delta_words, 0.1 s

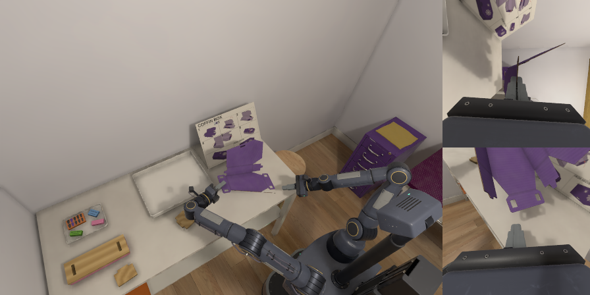R 392 1234 765, -81 56 19, 8 -21 97, 0. L 43 1128 719, 67 12 74, 17 -99 1, 1. Base. Camera 1319, 2 76 65, 100 -3 0

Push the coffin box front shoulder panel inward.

R left 5 down 4 near 3 tipnear 2 cw 1 tipright 1 L left 7 down 9 tipnear 2 tipright 1 close 1 B500500500
